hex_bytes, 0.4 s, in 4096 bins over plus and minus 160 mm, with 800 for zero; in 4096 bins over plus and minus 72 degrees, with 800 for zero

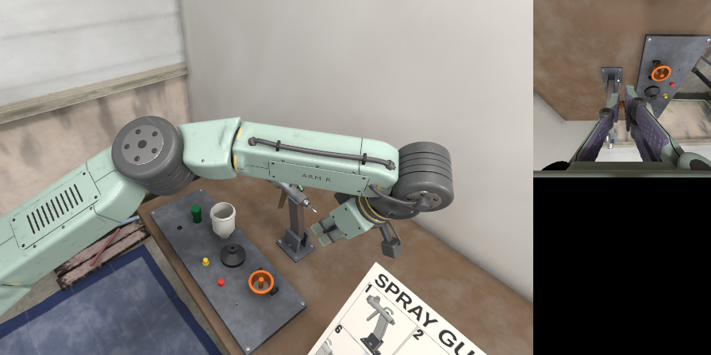R 138 469 373, -30 89 34, -77 -1 -63, 7. Base. Camera 1466, 3 67 74, 100 -5 0

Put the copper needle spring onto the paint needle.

7896DC8448057517FFF51800800800
